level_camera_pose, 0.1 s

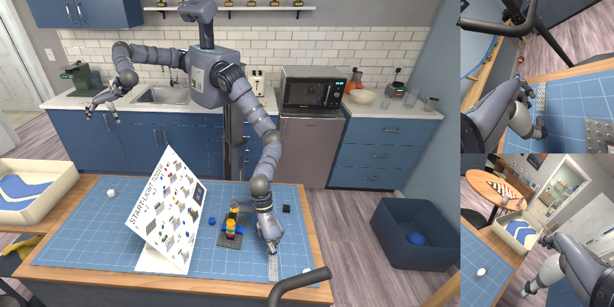R -550 447 902, -21 98 -2, -97 -22 -11, 96, tips 15 -12 123, 21 106 124, 4 106 125, -13 107 122, -28 104 102. L 117 737 487, -2 100 8, -40 -8 91, 27, tips 16 -18 107, 16 -76 108, 6 -44 74, -10 -40 66, -21 -39 60. Base. Camera 819, 0 57 82, 100 1 0
R362612475479598498403478489096t500500500i500500500m500500500r500500500l500500500 L529684372498600508460492591027t500500500i500500500m500500500r500500500l500500500 B500500500

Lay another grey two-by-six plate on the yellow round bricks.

L533688368497600505429494570027t500499500l500500501
